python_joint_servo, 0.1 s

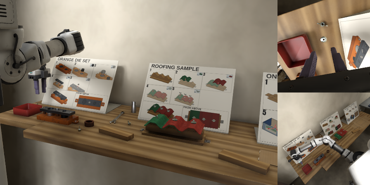R joints -8 100 -102 73 -77 82 -17, 683 429 95, -1 -1 -100, 99 12 -1, 34. Torso joints 670. Base. Camera -138 -675 396, 84 50 -22, 52 -86 3
arm.servo_j([-0.145, 1.739, -1.780, 1.278, -1.337, 1.431, -0.301])
arm.gripper.move(0.034)
torso.move(0.670)
base.move(0.000, 0.000, 0.000)

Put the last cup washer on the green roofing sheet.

arm.servo_j([-0.157, 1.682, -1.819, 1.275, -1.388, 1.370, -0.324])
